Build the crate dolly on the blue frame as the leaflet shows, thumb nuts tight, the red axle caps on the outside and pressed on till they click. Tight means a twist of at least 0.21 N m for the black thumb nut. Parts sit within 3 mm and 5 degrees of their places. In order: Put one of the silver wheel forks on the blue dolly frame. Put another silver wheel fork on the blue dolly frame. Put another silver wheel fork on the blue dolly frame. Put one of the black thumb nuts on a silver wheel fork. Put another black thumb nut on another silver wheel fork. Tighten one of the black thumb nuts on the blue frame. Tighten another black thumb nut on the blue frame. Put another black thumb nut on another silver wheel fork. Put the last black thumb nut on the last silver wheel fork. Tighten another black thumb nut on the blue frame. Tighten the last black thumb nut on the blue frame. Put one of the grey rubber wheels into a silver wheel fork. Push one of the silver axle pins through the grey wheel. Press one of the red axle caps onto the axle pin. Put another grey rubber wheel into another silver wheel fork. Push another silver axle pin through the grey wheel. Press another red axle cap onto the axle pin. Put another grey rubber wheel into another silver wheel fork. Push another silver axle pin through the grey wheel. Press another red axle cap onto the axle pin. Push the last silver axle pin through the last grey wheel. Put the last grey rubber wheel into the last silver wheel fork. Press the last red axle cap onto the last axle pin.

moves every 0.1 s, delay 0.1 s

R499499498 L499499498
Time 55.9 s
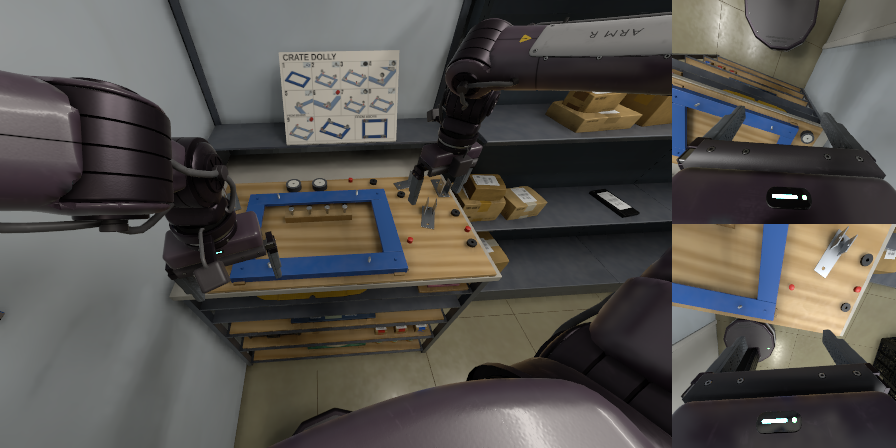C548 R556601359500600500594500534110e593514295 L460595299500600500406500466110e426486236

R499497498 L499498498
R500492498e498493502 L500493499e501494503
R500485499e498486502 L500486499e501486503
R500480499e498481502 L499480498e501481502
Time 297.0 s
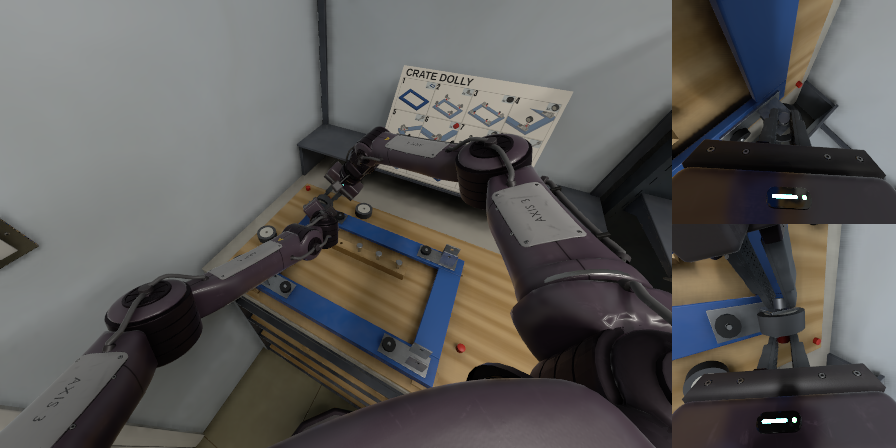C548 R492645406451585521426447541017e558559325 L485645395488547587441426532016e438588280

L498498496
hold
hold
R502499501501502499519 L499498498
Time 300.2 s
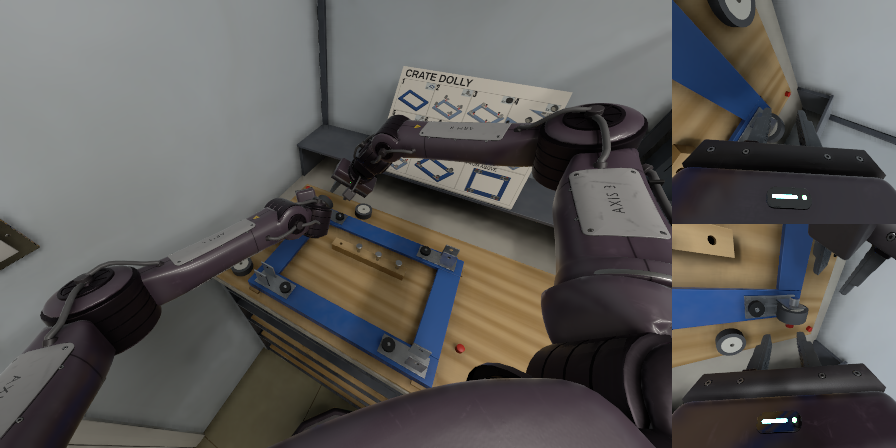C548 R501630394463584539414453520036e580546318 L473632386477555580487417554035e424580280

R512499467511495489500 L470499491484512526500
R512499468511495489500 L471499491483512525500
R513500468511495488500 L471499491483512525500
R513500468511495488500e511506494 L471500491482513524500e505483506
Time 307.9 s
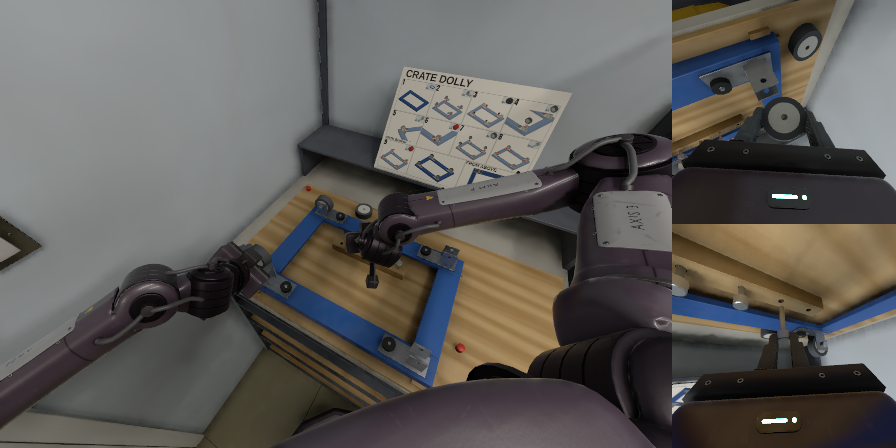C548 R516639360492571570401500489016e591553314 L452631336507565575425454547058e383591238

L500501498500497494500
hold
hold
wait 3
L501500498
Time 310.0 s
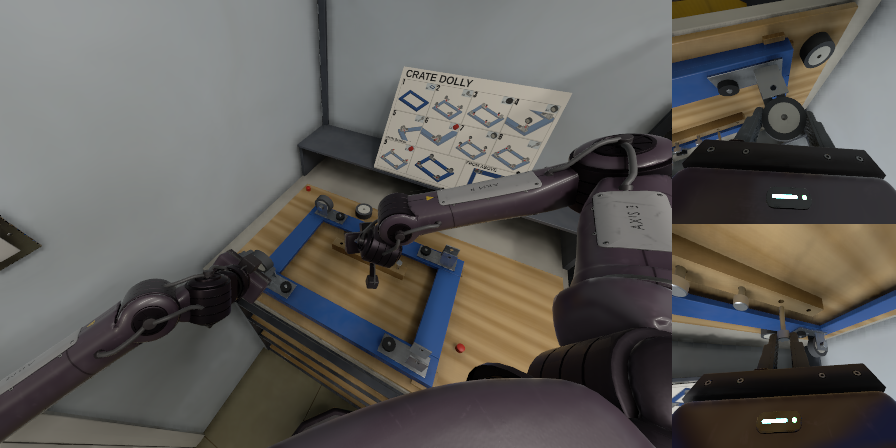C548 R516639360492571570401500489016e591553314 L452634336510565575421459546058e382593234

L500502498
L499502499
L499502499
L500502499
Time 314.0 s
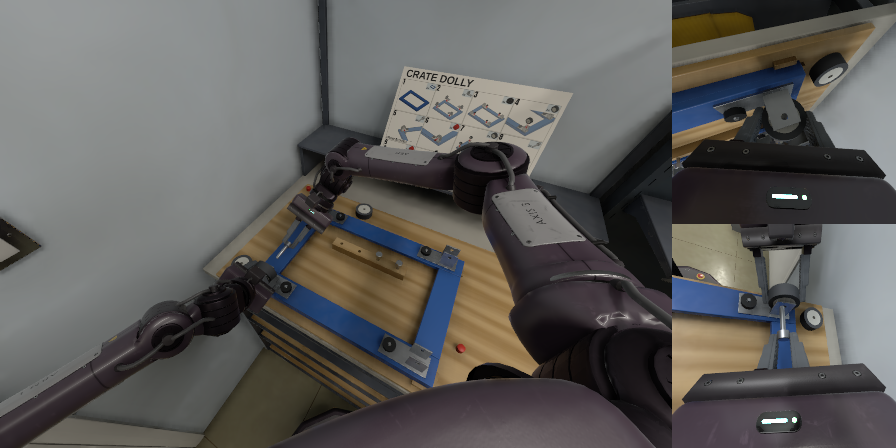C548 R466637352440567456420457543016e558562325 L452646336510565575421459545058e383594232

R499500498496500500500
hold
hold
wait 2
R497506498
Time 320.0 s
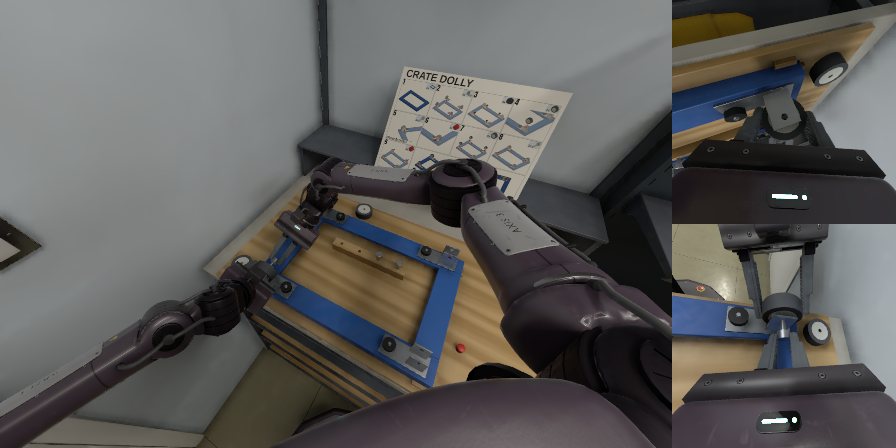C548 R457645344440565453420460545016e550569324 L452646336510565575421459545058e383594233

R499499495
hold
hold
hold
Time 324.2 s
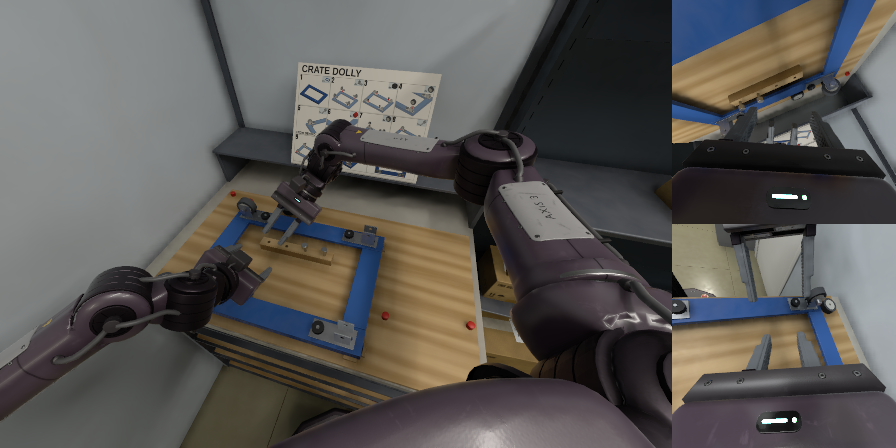C548 R459622345440564453421459545036e555558326 L451622330509564576421458545075e378589233

hold
L497501500500500499500
hold
hold
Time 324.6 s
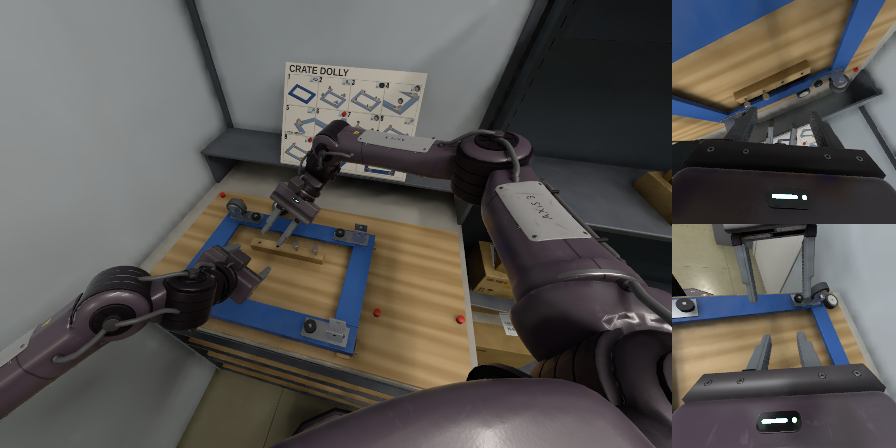C548 R459623345440565452420460545036e557558325 L451623330510565576421459545075e381589233

hold
hold
hold
hold
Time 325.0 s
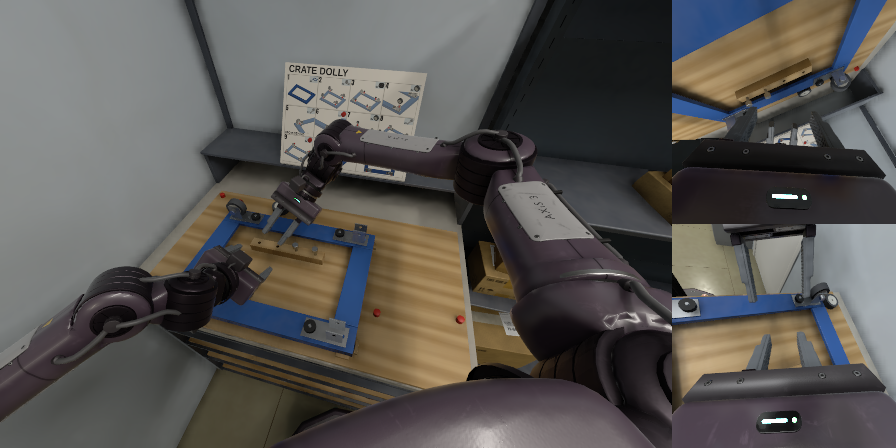C548 R459622345440564453421459545036e557558326 L451623330510564576421459545075e380589233

hold
L502500498500504504460
L505500498499508508460
L510502497499512512460
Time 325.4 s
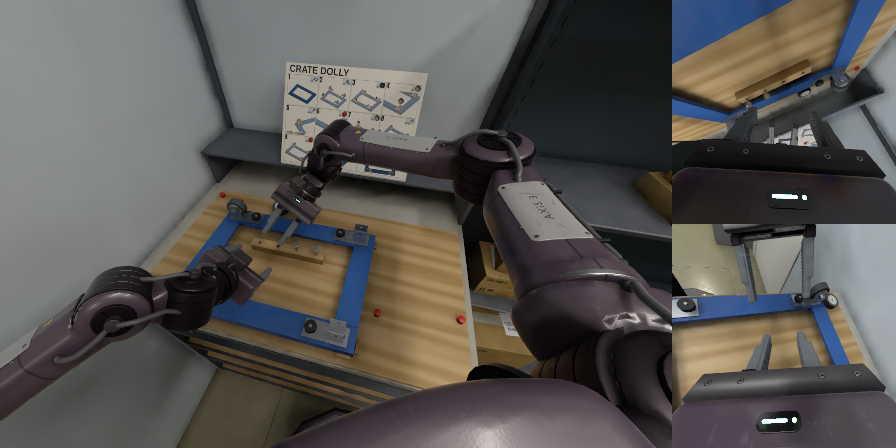C548 R459623345440564453420459545036e557558325 L452623330510565576423457547075e380589233

L515504496499515516500
L520506495499519519500
L525507494499522521460
L528508493499523521473
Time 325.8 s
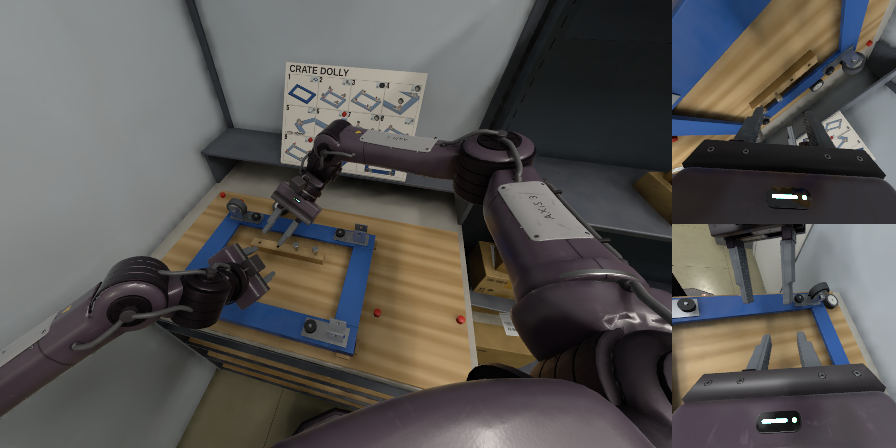C548 R459623345440564453421459545036e557558325 L458625329512568572447443563051e383589240

L530509493499523521500
L531509493499524521500
L531510492499524520500e519494530
L531510492499525519500
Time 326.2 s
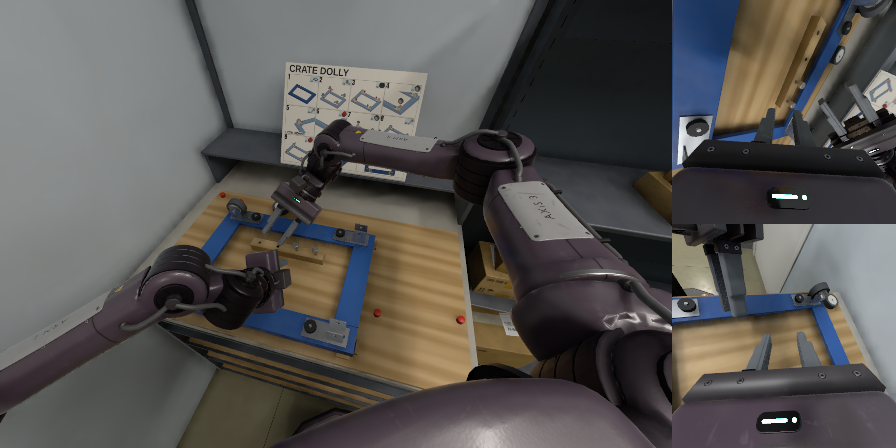C548 R459623345440564453421459545036e557558325 L470629326514573566493434575024e390589253

L531509492499525519500
L532509492500525518500
L532509492500526517500
L531510491500526517500
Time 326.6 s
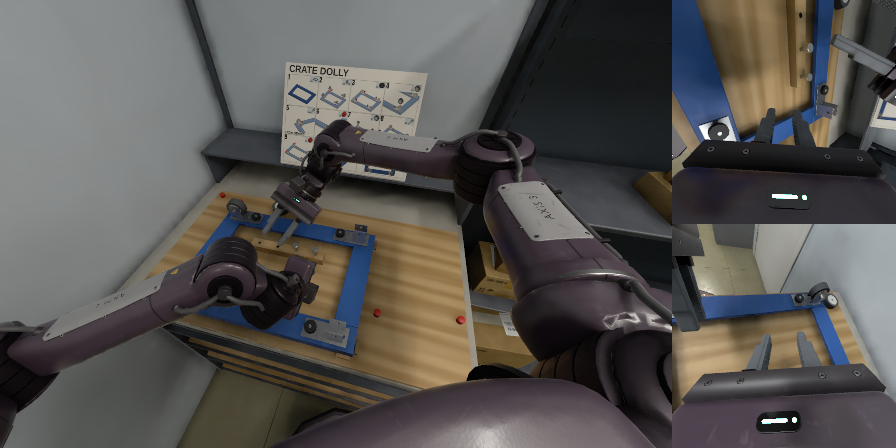C548 R459623345440564453421459545036e557558325 L484634323516578560540439568024e400586265

L531510492500526517500
L532509492500527516500
L531509492501527515500
L531509492501527515500
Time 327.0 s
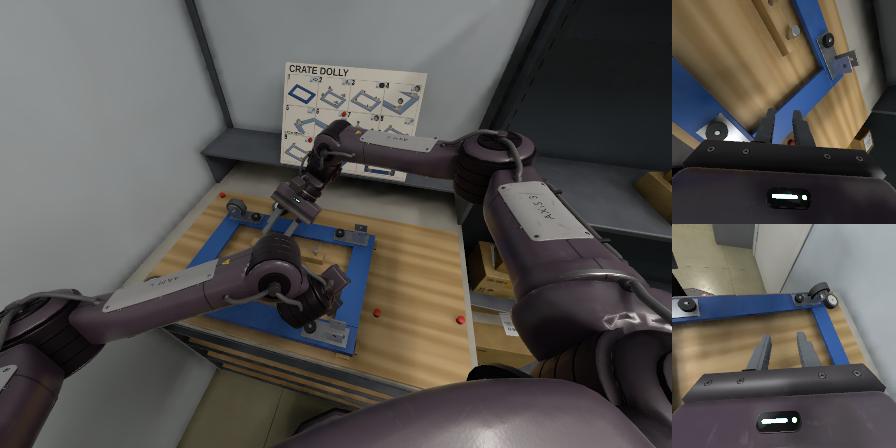C548 R459623345440564453421459545036e557558325 L498639320518583553578455544024e411583274

L530509492501527515500
L529509492501528514500
L529509492501529513500
L527508493502529512500
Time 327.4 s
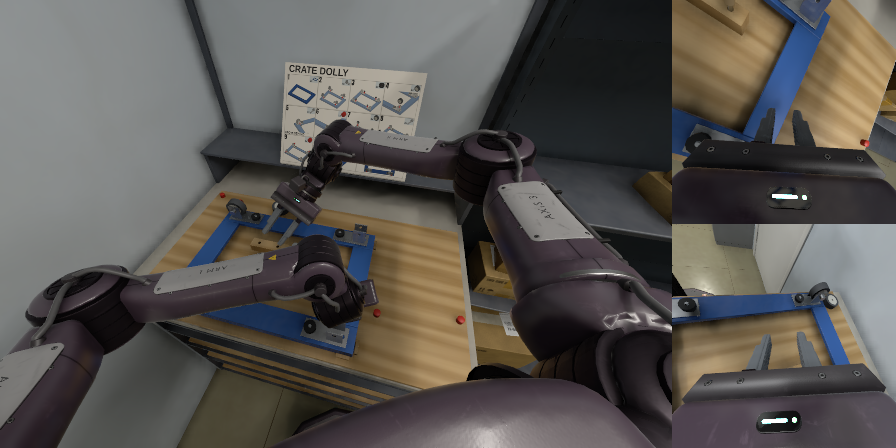C548 R459623345440564452421459545036e557558325 L512643317520587546597475505024e424579281

L525508492502528512500
L520507493502526510500
L515506495501523509500
L509505497501518506500
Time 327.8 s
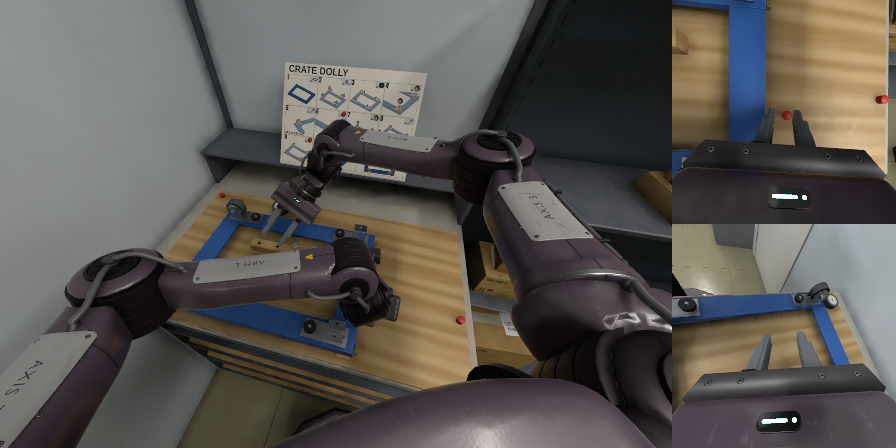C548 R459623345440564452421459545036e556558325 L522647315522589539593494464024e434575284

L504504497501512504500
L501502498
L500500499500502500500
hold
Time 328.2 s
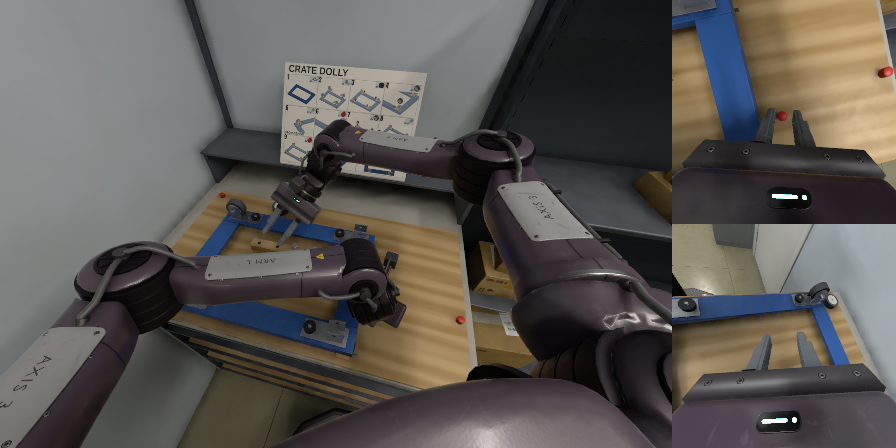C548 R459623345440564453421459545036e556558325 L525649314522591536584500446024e437574285

hold
L499507499500499500500
L499515499
L499516498
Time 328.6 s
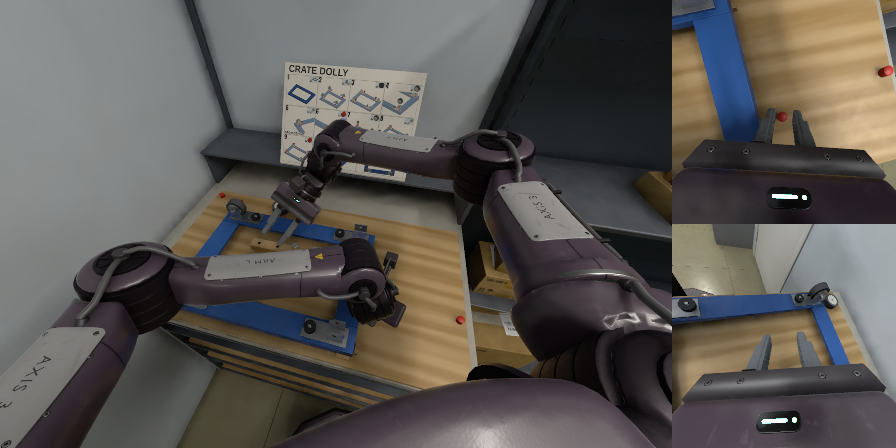C548 R459623345440564453421459545036e556558325 L525651314523591536584500446024e437574285

L498514499
L498513499
L499511499
L499506499
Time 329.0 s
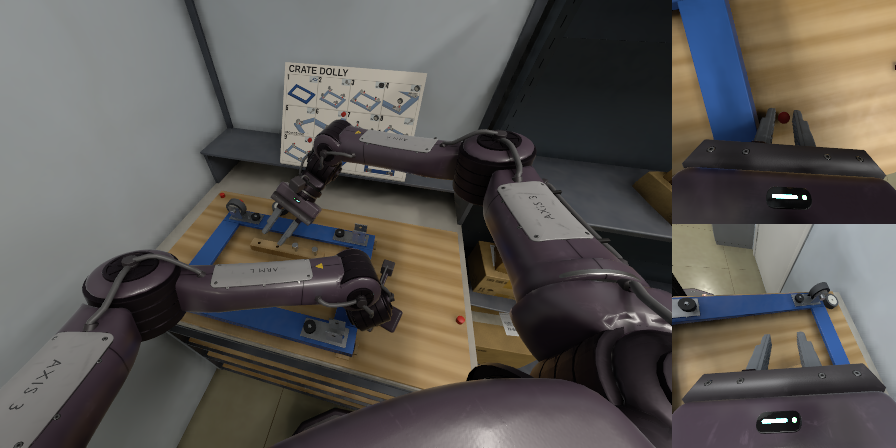C548 R459623345440564453421459545036e556558325 L525658314523591536584500446024e437577284

L500501499
hold
hold
L499499499500500500475
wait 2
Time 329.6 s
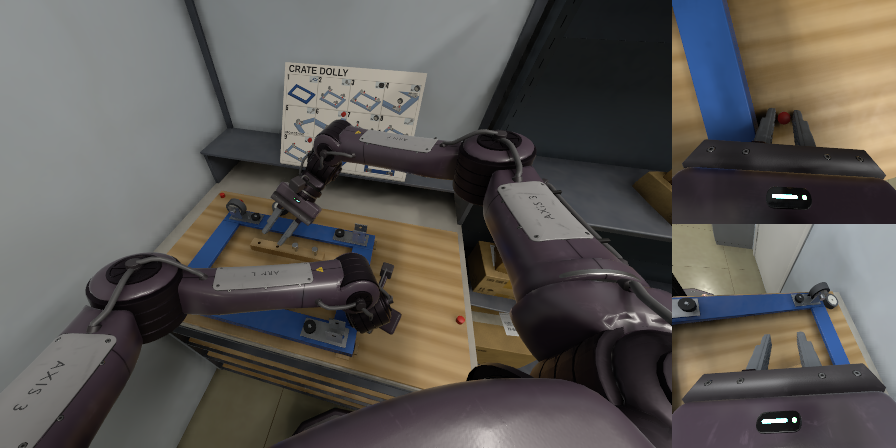C548 R459623345440564453421459545036e556558325 L525660314523591536584500446024e437578284

hold
L500499498
hold
L500497499
L500491499
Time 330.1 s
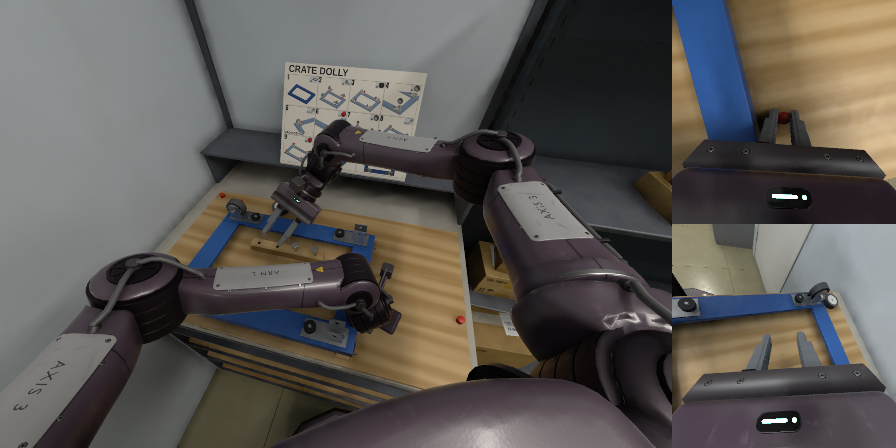C548 R459623345440564453421459545036e556558325 L525659314522591536584500446017e437578284

L498483499
L493474500503499499500
R498499498 L487468501505499498500
R492501497502499502500 L474470504508499498500
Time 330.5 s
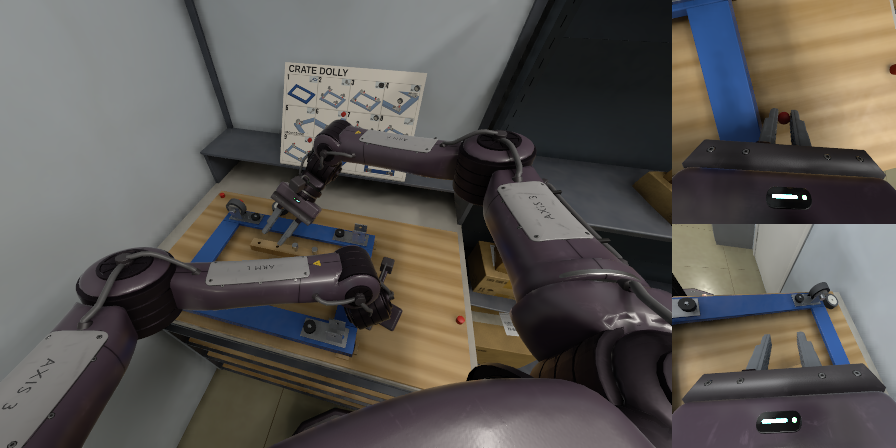C548 R459623345440564452421459545036e556558325 L524653314523590537585500447017e435575284

R483503495504498504500 L462474508510498498500
R471506493505498506500 L455478509510498497500
R461508492506498507500 L454481509510499497500
R454509491507498507500 L453483509510499497500
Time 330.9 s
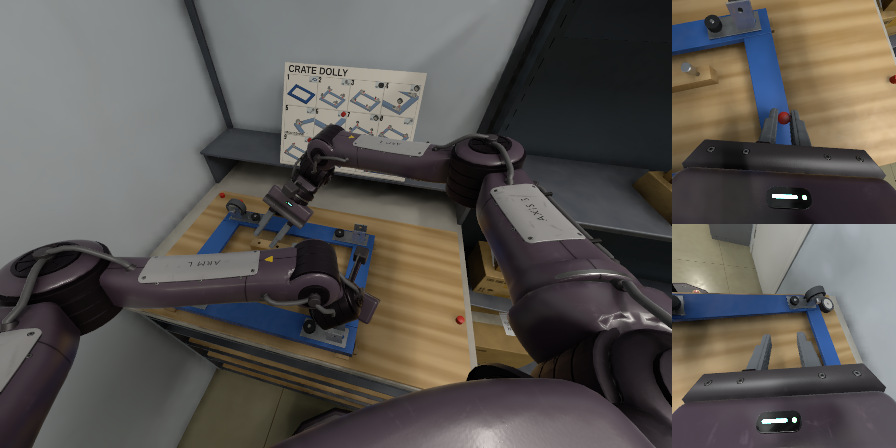C548 R452624344438563454422453541036e553560325 L509641318525583550586504449017e417569281

R450510490508497507500 L454483509510499498500
R449511489508497507500 L455482509510499498500e452486468
R450511489508498508500 L454482509510498497500e454485462
R450511490508498508500 L454482510511498497500
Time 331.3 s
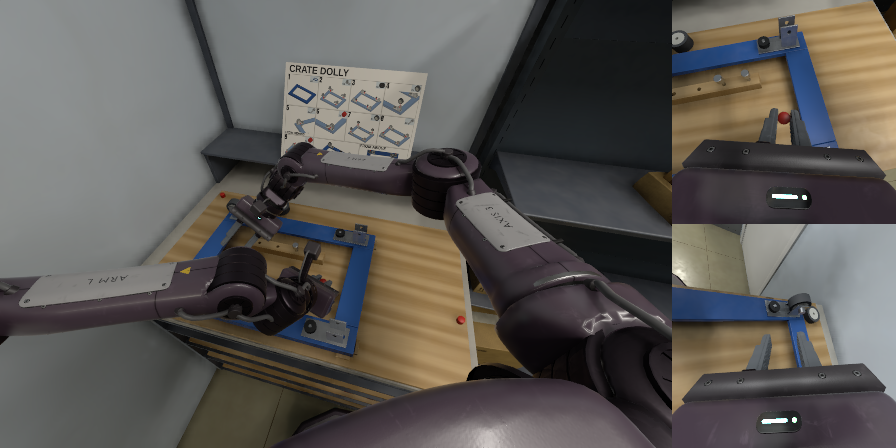C548 R431629340433561458426441532036e539565324 L489633322527574562587509451017e396564269

R451512491508498507500 L456482509511499497500
R456514491508498507500 L459484508510499497500
R464518492508499507500 L464486508509499497500
R480520496506499505500 L475489506508499498500
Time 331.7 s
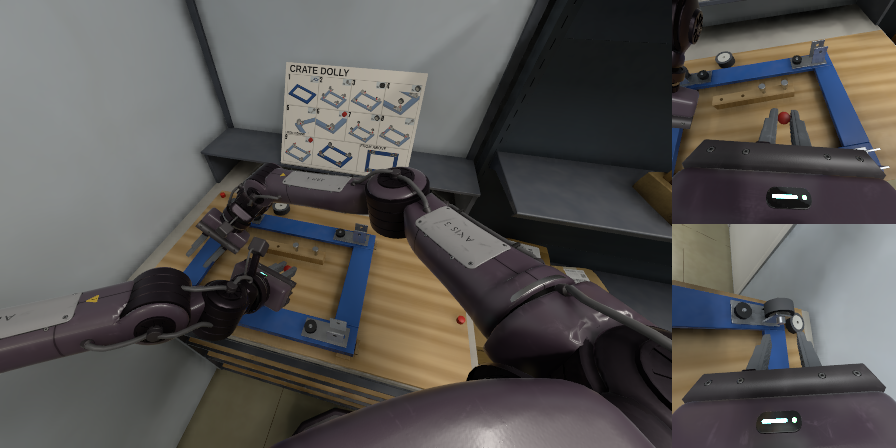C548 R410635337428558462432430521036e522570318 L470626327529562573589512455017e380560250

R494518499 L486493504507499499500
R501511500501501501500 L495497502
hold
hold
